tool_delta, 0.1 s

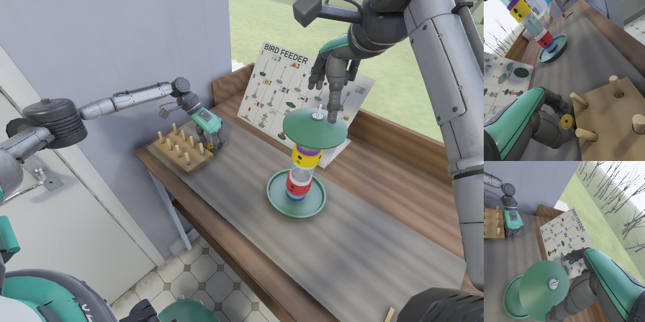R 154 251 385, -1 100 -3, -3 3 100, 96, tips 15 -12 123, 24 106 124, 6 106 125, -10 40 66, -21 39 60. L -118 570 588, 0 100 0, -88 0 47, 23, tips 15 -25 125, 24 -63 125, 6 -64 125, -10 -43 56, -22 -41 51. Base. Camera 1538, -1 74 67, 100 1 0

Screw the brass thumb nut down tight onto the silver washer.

R495484500495504507489t500510501i500491501m500489500r500500500l500500500 L501496486500500498485t502488497i498508498m501504498r500501500l500500500 B500500500
